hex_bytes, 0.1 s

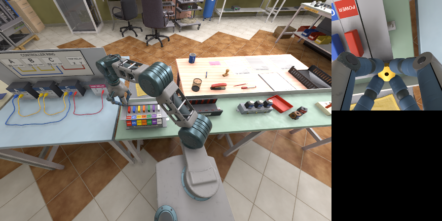R -272 575 490, 0 100 0, -62 0 79, 19, tips 0 -19 156, 19 0 156, 0 19 156, -19 0 156. Base. Camera 738, 0 81 59, 100 0 0

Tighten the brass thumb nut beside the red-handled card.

8008008008017FEA94F95800800800800800800800800800800800800800800800
